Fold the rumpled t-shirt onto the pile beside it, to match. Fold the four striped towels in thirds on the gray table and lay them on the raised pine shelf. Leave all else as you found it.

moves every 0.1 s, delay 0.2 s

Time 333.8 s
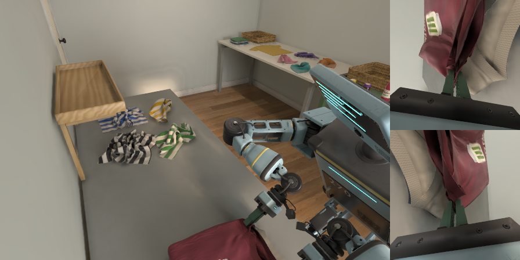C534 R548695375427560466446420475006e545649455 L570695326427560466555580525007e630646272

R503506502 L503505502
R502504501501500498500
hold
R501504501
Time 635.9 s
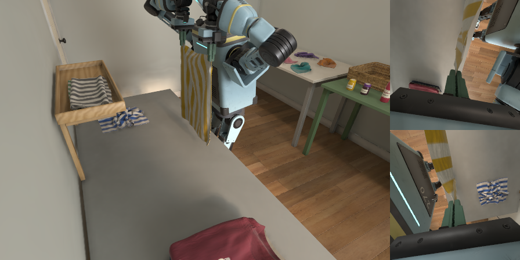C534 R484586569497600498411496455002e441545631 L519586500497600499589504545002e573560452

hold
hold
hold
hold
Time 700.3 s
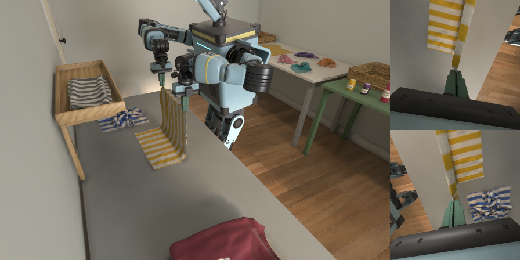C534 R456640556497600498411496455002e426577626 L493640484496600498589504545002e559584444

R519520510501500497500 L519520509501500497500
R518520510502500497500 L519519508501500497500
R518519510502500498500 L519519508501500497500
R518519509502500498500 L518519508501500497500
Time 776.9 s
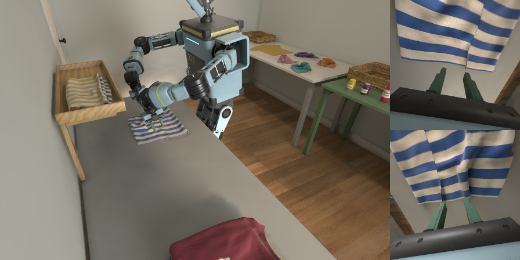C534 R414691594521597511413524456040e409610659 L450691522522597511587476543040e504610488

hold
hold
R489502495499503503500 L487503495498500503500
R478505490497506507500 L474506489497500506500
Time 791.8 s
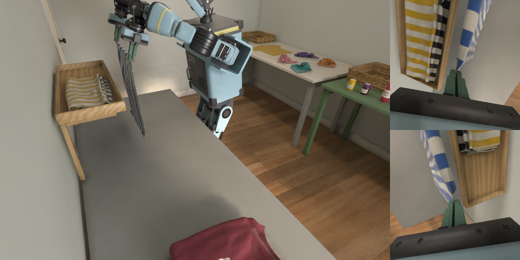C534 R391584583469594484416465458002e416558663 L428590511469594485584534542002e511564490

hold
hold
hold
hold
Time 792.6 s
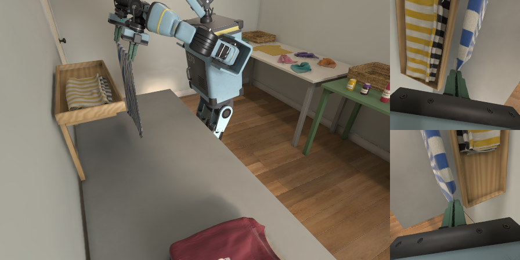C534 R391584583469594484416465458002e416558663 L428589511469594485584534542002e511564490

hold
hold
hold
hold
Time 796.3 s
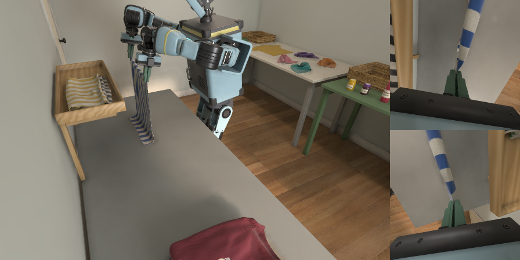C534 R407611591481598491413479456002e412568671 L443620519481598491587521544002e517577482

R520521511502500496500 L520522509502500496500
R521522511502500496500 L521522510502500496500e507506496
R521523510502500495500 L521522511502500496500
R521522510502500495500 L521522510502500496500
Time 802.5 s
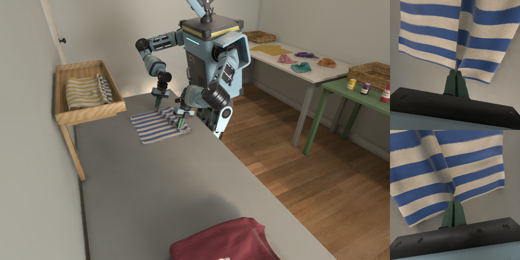C534 R432701604468593485417464458002e410618668 L477701536468593484584536542002e526621481

L502503501
hold
hold
hold
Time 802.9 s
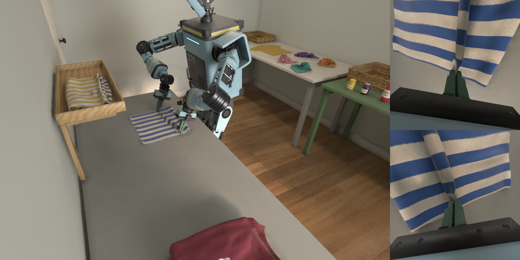C534 R434704605467593484417463458002e411620668 L479704537467593483583537541002e526623482

R497492498498500503500 L496491498499500503500
R493484496497500506500 L492482496498500506500e500493497
R492484496496500507500 L491482495497500507500e500493497
R491490495496500506500 L491489495497500507500
R490496495497500505500 L489495495497500505500
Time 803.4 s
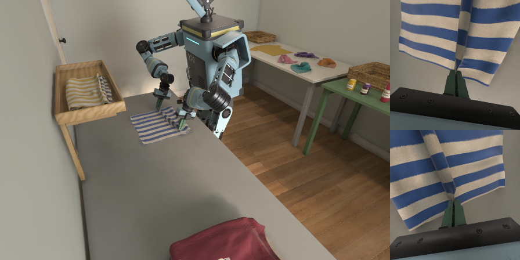C534 R433700604462591481419457459002e410618669 L477699536462591481581542541002e526621481

R489501495 L488501495498500503500
R490505495499500502500 L488504495499500502500
R492506495499500502500 L491506496500500502500
R496508497500500501500 L495508498500500501500
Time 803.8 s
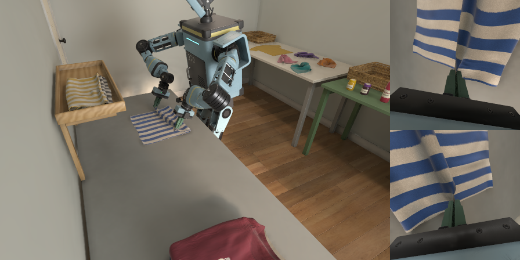C534 R428698602457587478422452461002e410618669 L472698534457587478578549539002e525621481

R498507499501500499500 L499510499500500499500
R499508500 L500510500501500498500
R501508501501500498500 L500509500501500498500
R503507501501500497500 L502508501502500497500
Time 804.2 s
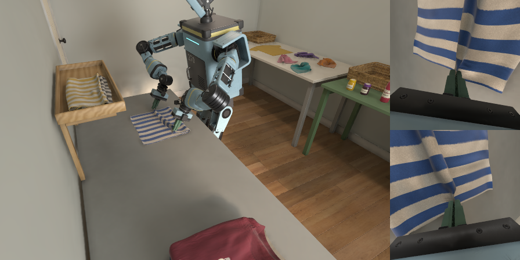C534 R426702601456587478422451461002e410620668 L471702533457587478578549539002e525622482

R504505502502500496500 L504506502502500496500
R506505503502500496500e500498498 L507505503502500496500
R509505504502500496500 L510504505502500496500
R511504506502500496500 L513504506502500496500
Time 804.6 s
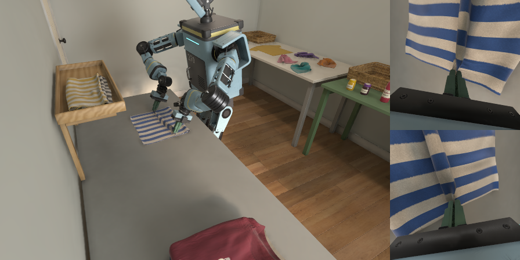C534 R428704601461590480420456460002e410620668 L472705533461590480580544540002e525623482

R512503507502500496500 L513503506502500496500
R508501504501500497500 L508501504
hold
L501500500500500499500
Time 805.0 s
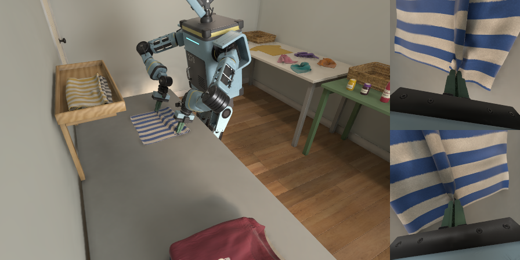C534 R432706604466592483417462459002e411621668 L477706536466592483583538542002e525624482

L500500500
hold
hold
R498500501504500495510 L497502499503500494510e493492499
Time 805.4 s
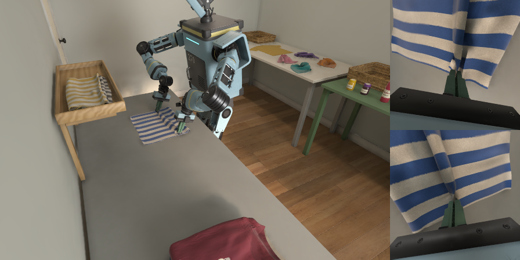C534 R433706604466593483417462459002e411621668 L477706536467593483583537542002e525623482

R498500501506500490518 L495504497506500488518
R497500499507500488500 L493503496507500486500
R497500499507500488506 L494503497507500486507
R496499498505500489500 L493501497506500487500
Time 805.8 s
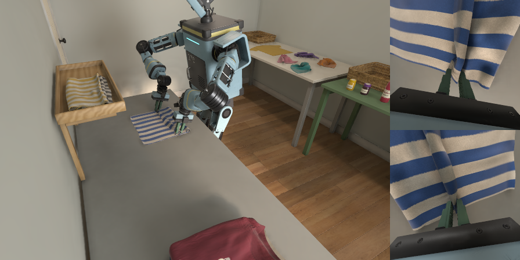C534 R432706604475596488414473457020e410617668 L476707535477597489586525543020e522619482

R495500498504500491504 L493501497505500489507
R494501497504500493500 L493501497504500491500
R494501496504500493504 L494501497504500491508
R492501496504500493500 L493500497504500491500
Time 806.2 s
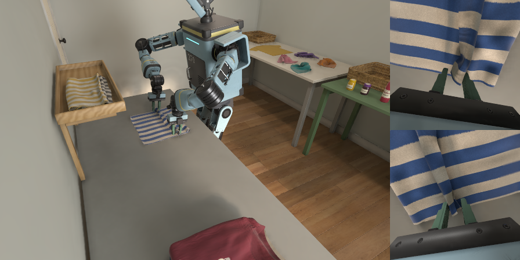C534 R430706603490599496411489456028e409615667 L473708534495600497589506545034e517617483

R491501496503500494500 L493499496504500491500
R491500496502500495500e499496495 L493497496503500493500
R490498495502500495504 L492494496502500496500
R488495494502500496500 L491491496502500497500
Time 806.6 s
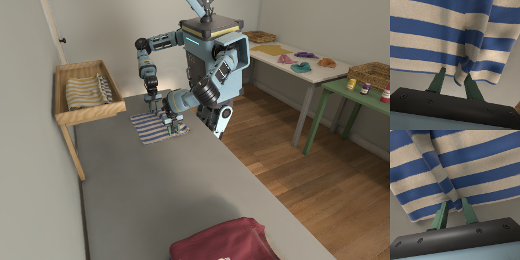C534 R427706601500600501411500455032e409614665 L470708532508600503589492545042e513615484

R487493494502500496500 L488488495e494490501
R483489492 L483485492
R480485490500500500504 L477482489499500501497
R477479489500500501500 L471479485498500503500
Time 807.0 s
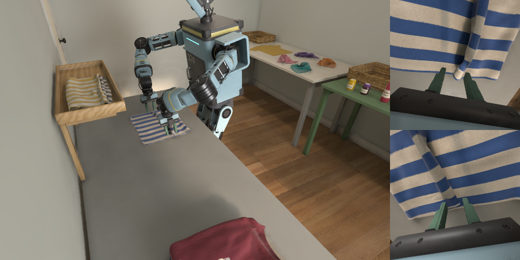C534 R421704598506600503411507455036e409612663 L465703530511599506589487545042e511612484

R476474489500500502500 L467477484498500504500
R484482492 L478484489
hold
hold
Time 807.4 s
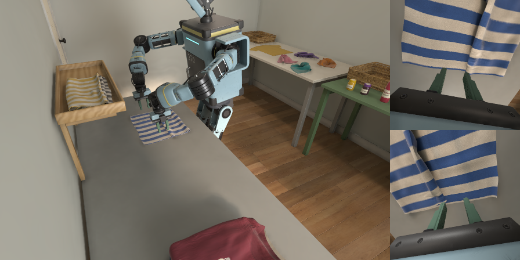C534 R412694594504600503411505455040e408607662 L453694524507600504589492545039e508608485

hold
hold
hold
hold
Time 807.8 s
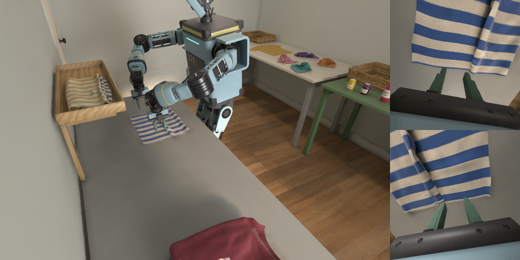C534 R412694594504600503411505455040e408608661 L452694524507600504589492545039e508608485

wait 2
R487500494499500501500 L485502492499500501500
R475501487 L470502483499500503500
R469502484499500502500e502501485 L462502479499500503500e484500510
R469502484499500502500e503501484 L462502479498500503500e483500511
R469501484498500502500e503503484 L463501480498500504500e483502512
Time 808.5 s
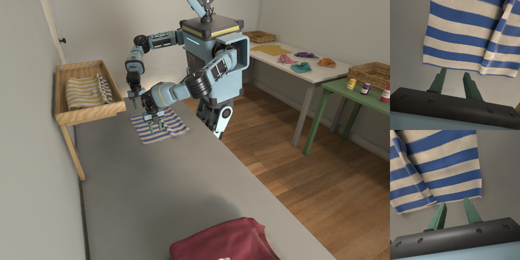C534 R403694589503600502411504455040e409608658 L443695518505600503589494545039e504609488

R473502485498500502500 L467502482498500504500
R483501491 L479501488
hold
hold
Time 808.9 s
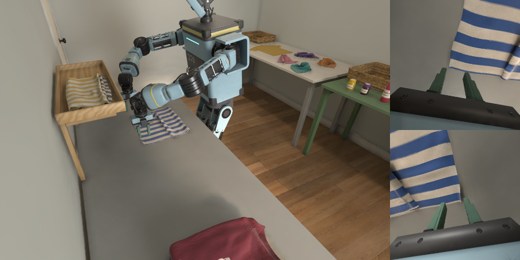C534 R392695583501600500411501455040e410610652 L429695510501600500589499545039e497610492

hold
hold
hold
R497507499 L499508499
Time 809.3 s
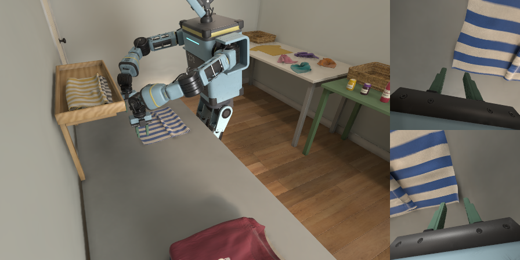C534 R392695584500600500411500455040e410610652 L429695510500600500589500545039e497610492

R495514498 L498515499
R495517498 L499518500
R496515499501500501500 L499516499
R498516500 L500517500
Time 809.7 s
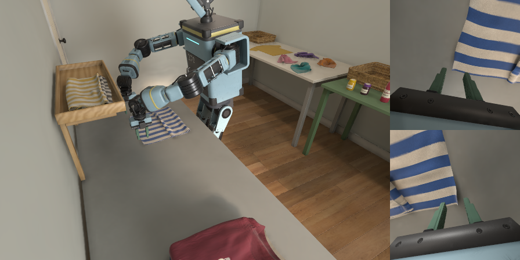C534 R391699583501600500411500455040e411613650 L429700510500600500589500545039e496613494

R500517500 L500518501501500501500
R500518500 L500517501
R500516500 L500516499
R501510500 L500510500
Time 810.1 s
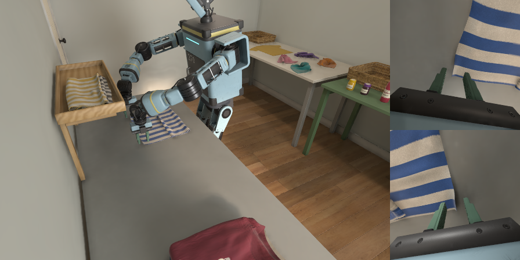C534 R390707583500600501411500455040e413618647 L429707510500600501589500545039e496618496

L500504500
R500504500
hold
hold
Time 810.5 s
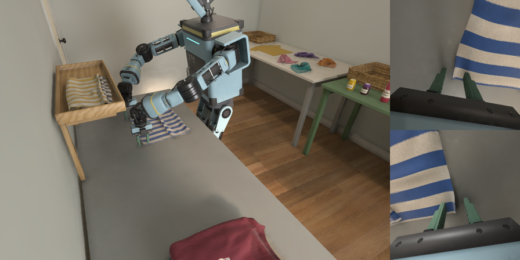C534 R390708583500600501411500455040e414619646 L429709510500600501589500545039e495619497

R501503501499500500493 L501503500499500500494
R501503501499500500488 L502503500499500500489
R501503501 L502502501
R500503500500500501494 L502502501500500500483
R501503501 L502503500
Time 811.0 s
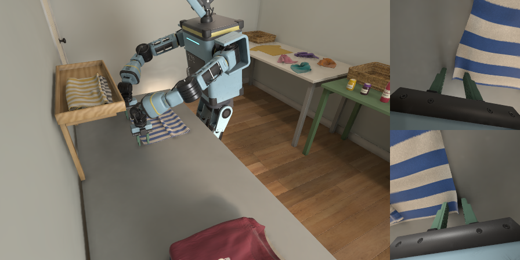C534 R391708583500600500411501455028e414619647 L429709510500600500589500545039e495619496

R501503501500500501490 L502502500500500500478
R502503501 L502502500
R501503501499500500497 L501502500500500501491e500497499
L502502500500500501491
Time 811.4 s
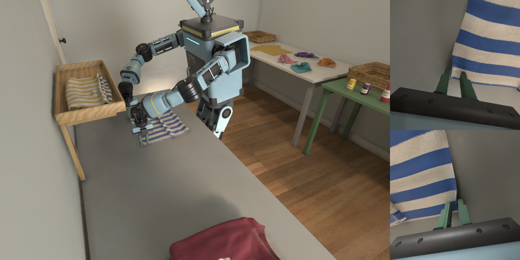C534 R392708583500600501411500455013e413619648 L430709510500600500589500545017e496619496

R502503501500500500495 L503503501500500500497
hold
R502503502500500500504 L503504500
hold
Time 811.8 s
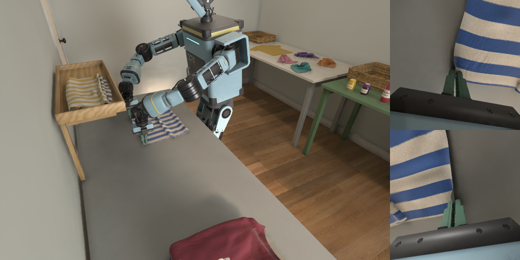C534 R392708584499600500411500455004e413619648 L430709511499600500589501545006e496618495

R501503501500500499494
R501503501 L502504500500500499490
hold
hold
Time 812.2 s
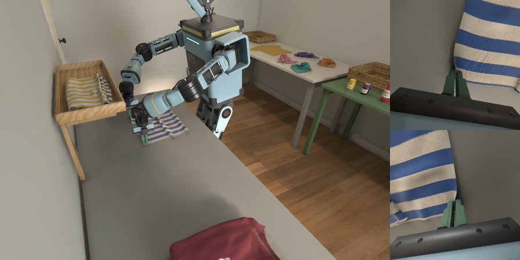C534 R392708584500600500411500455002e413619649 L430709511499600500589501545004e496617495

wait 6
R501502501501500500500 L502504500
R501501502 L502502500
R501499501 L503501500
R501497501 L503499500
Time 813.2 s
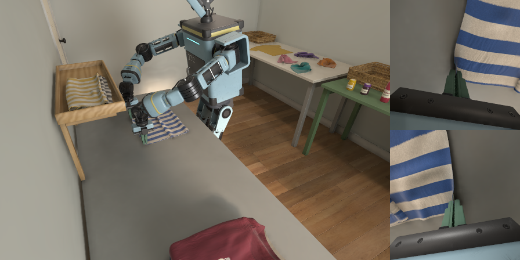C534 R393708584500600501411500455002e413619649 L430708511500600500589500545003e496617495

R501493501499500501500e496491504 L503495500499500500500
R502490502499500502500 L503492500499500501500
R504486502499500502500 L504488501499500502500
R505484503499500502500 L505484502499500502500
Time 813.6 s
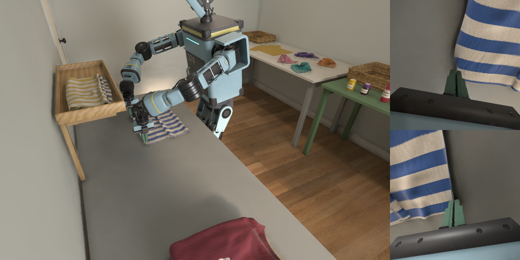C534 R393706584498600500411498455002e412616650 L431706511499600499589501545002e497616493

R506482504499500502500 L507481504499500502500
R508481505499500502500 L509481505499500502500
R512479506499500503500 L512479506498500503500
R516477508498500504500 L516476507498500504500e515482487
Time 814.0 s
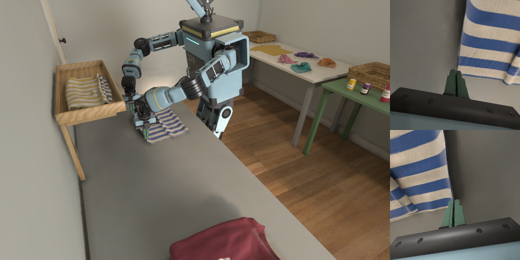C534 R396698586495600498411495455002e409610655 L434698513495600498589505545002e501611489

R520477510497500505500e496479517 L521477510498500505500
R524479513497500505500 L525479512498500505500
R528483514498500505500 L528484514497500505500
R531489515498500504500 L530489515498500504500
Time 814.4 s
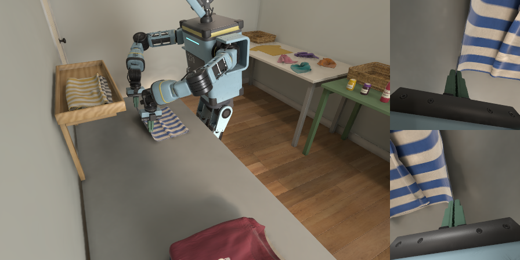C534 R404687590487599494412486455002e408602663 L442688517488599494589514544002e509604484

R532492515498500504500 L532493516498500505500
R532495516497500505500 L533496516498500505500
R533502517497500505500e500502506 L534502516497500505500
R533508517498500505500 L533508516497500505500
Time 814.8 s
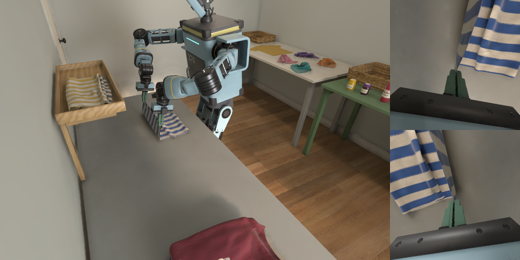C534 R418684597480598490413478456002e407600669 L456684524480598490587522544002e518603480

R532513516498500505500 L531514516498500505500e509512498
R530517514497500505500 L529517514498500505500
R528518513497500505500 L527519514497500505500
R526518512497500506500 L525519513497500506500
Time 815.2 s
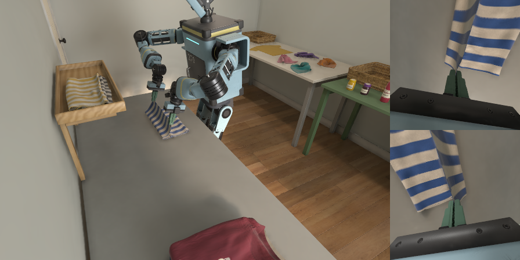C534 R431689604473595487415470457002e407605669 L469689531473595486585530543002e523608479

R522519511497500506500 L522519512497500506500
R520518510497500506500 L520518510497500506500
R517516509497500505500e506521492 L517516509498500505500
R514514507498500504500 L515514507498500504500
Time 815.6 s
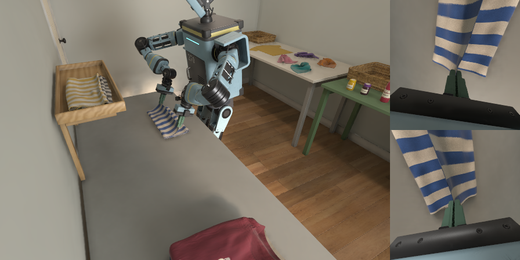C534 R441697609464592483418461458002e409616667 L479697536465592482582539541002e525618480

R512512506498500503500 L512512506498500504500
R510510505499500502500 L509511505499500503500
R506506503499500502500 L505506503
L502502501500500501500
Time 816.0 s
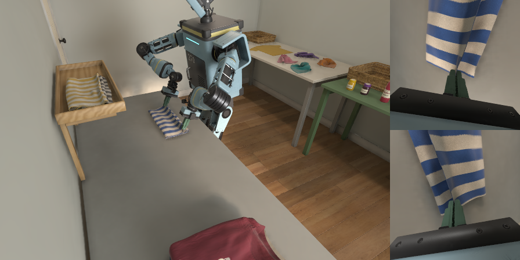C534 R446702612460590480420455460002e412623664 L484702539460589480580545540002e527624482

hold
hold
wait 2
R501500500501500499511 L500500500500500499511
R501500500501500498524 L500499501500500498524
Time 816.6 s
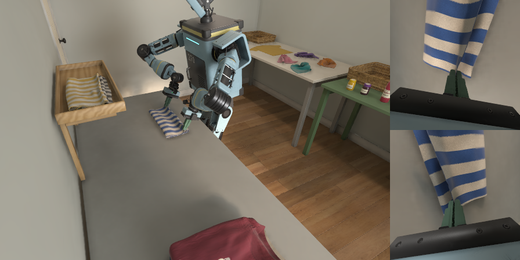C534 R447702612459589480421454460002e412624664 L485703539459589480580545540002e527625482

R502500501501500497500 L501498501500500498500
R503499502501500497513 L502498502501500497507
R507498503502500495500 L506497503502500495500e497493499
R510497505504500493504 L509496505504500493504e497491498
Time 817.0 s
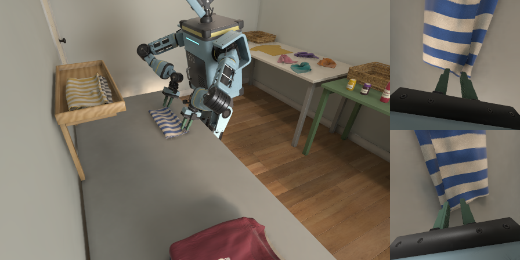C534 R447702612462591481419458459030e412623665 L485702539462590480581543540030e526624482

R510496506504500492500 L510495505504500492500
R509495505504500491503 L510495504504500491503
R505492503505500490500 L507493503505500490500
R503491501506500489504 L503491503505500488504
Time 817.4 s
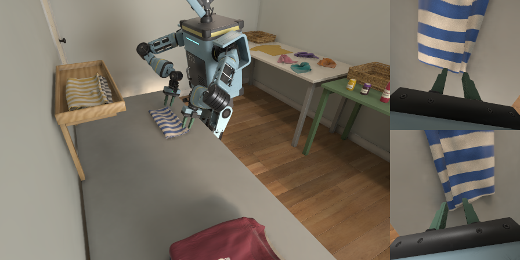C534 R451701614471595486415468458037e411621666 L489701541471595485585533542037e526621481

R501489499506500489500 L499489503506500488500
R499488497506500488504 L497488503506500488504
R497487495506500488500 L495487502505500488500
R495486495506500489500 L493486502505500489500
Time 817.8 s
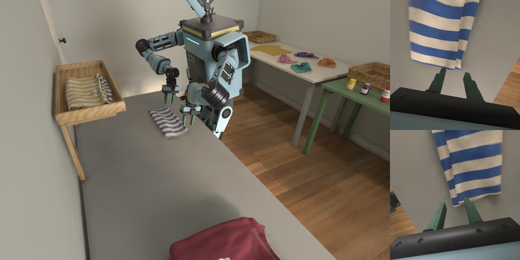C534 R452696614487599494412486456045e409614668 L489696543487599493588514544045e523614480

R496491496504500493500 L494490501504500493500
hold
R501500500
hold
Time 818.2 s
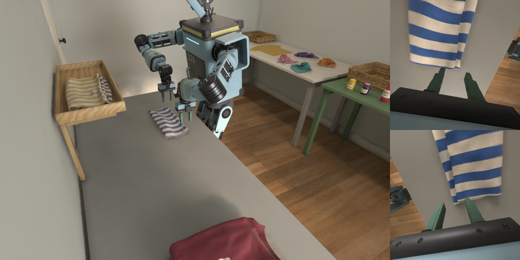C534 R451692612500600501411501455045e408609669 L487692543500600500589500545045e521610480

hold
hold
R498511500499500501500e501503497 L500511502
R498521499499500502504 L499521503499500501504
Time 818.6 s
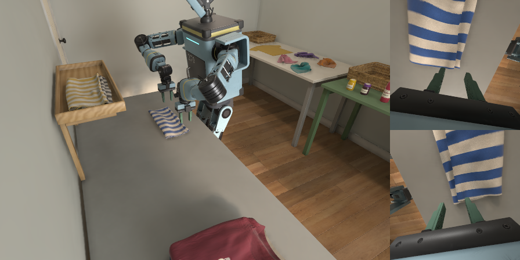C534 R451692612500600501411501455045e408609669 L487692543500600500589500545045e521611480

R498524499499500502500 L499525503499500502500
R498522499498499502500 L499522502499500503500
R499521499 L500521501e497510504
R500519500 L500519501
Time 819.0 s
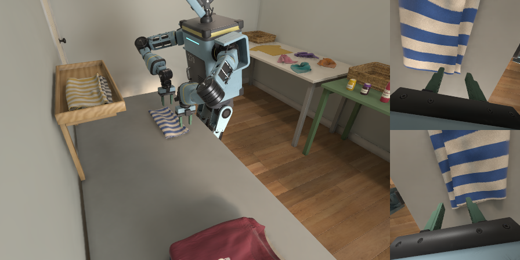C534 R450701612497600499411497455049e409614668 L487701544498600498589503545049e519617482

R500517500 L500517501
R500515500 L500516500
R501509500 L500509500
R500503500 L500503500
